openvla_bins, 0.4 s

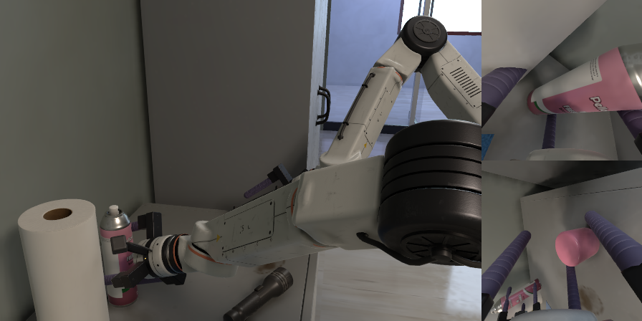R 51 132 1071, -68 47 56, 70 16 70, 100. L -244 195 813, -84 23 49, -9 -95 28, 106. Camera 533, 0 -94 -34

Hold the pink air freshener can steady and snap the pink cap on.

124 130 130 128 127 128 136 122 129 131 128 128 128 145
